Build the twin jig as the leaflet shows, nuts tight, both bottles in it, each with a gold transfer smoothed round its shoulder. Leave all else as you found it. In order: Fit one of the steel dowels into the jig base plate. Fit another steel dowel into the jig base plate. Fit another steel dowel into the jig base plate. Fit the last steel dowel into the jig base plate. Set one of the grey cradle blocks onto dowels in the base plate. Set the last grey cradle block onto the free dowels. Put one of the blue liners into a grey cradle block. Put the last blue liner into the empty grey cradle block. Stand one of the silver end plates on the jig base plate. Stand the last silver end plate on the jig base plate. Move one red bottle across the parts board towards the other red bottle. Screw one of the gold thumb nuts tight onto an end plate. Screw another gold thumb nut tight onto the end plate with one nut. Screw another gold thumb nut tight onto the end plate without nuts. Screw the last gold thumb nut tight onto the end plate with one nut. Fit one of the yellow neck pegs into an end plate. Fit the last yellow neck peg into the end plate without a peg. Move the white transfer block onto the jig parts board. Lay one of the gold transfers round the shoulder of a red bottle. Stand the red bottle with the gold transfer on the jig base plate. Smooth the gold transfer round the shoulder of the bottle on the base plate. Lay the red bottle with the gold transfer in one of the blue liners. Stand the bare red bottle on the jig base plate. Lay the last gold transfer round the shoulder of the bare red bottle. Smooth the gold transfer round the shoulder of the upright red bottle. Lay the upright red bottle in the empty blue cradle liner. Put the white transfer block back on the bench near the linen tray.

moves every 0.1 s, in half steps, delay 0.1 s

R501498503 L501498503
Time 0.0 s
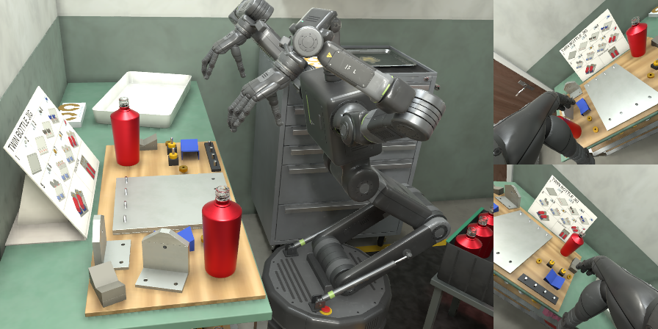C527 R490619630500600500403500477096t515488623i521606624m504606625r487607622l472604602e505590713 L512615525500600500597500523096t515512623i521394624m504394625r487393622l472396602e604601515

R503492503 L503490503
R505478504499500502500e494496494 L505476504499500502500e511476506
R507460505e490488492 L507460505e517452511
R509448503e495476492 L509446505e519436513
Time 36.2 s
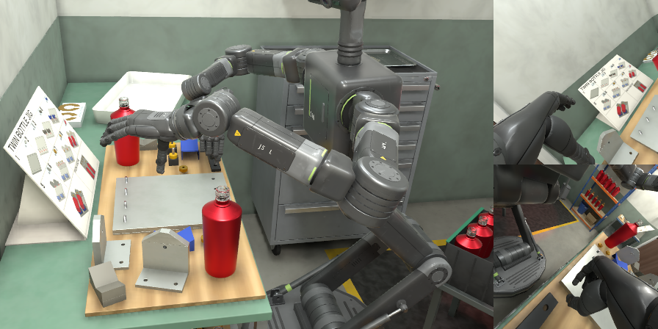C527 R484673596500600499549500413009t515530624i515564626m506543574r490540566l479539560e504620684 L450614477459589521586546476096t515512623i521394624m504394625r487393622l472396602e560607434

R488498604500482500500
R488498604500480500500
R489500600502480501500
R491500590502482501500e529482521
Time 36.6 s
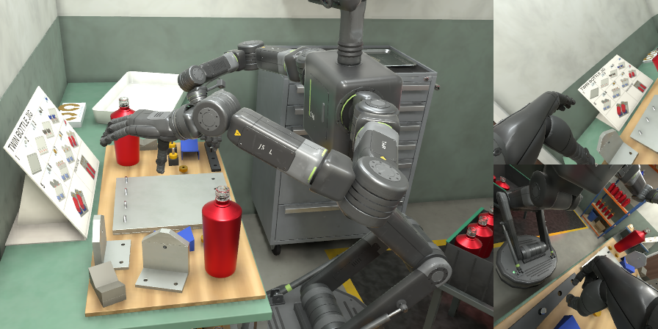C527 R481673618500600499561499421009t515530624i515564626m506543574r490540566l479539560e514618692 L450614477459589521586546476096t515512623i521394624m504394625r487393622l472396602e560607434

R492508563503488499500
R497516533
R500516513500498500500
hold
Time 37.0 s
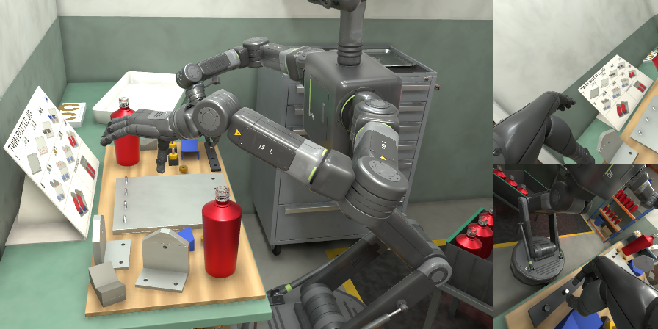C527 R480675627500600499565499424009t515530624i515564626m506543574r490540566l479539560e517617694 L450614477459589521586546476096t515512623i521394624m504394625r487393622l472396602e560607434

hold
hold
R502500501
hold
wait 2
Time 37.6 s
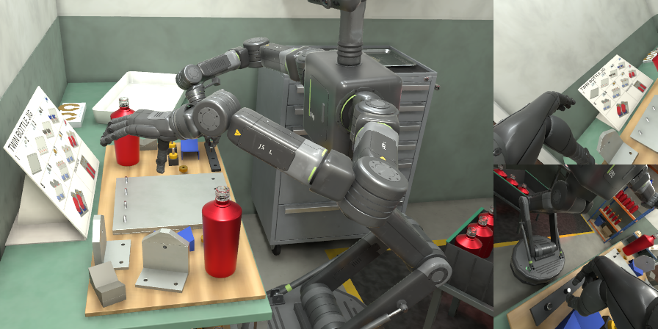C527 R480676627500600499565500424009t515530624i515564626m506543574r490540566l479539560e517617694 L450614477459589521586546476096t515512623i521394624m504394625r487393622l472396602e560607434

R501508498502500501500
R501518498
R503522499
R503518499
R500510500
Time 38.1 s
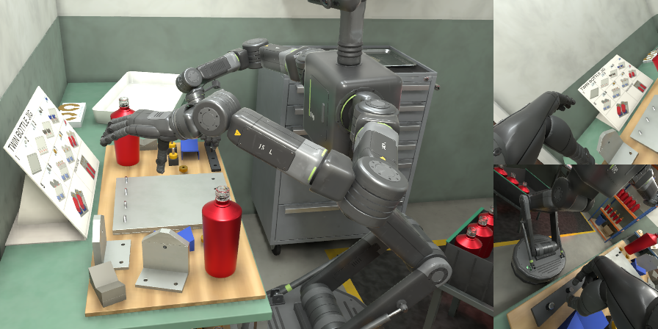C527 R480680627500600500565500424009t515530624i515564626m506543574r490540566l479539560e517618693 L450614477459589521586546476096t515512623i521394624m504394625r487393622l472396602e560607434

R500504500
hold
hold
Rt500502500i501496500
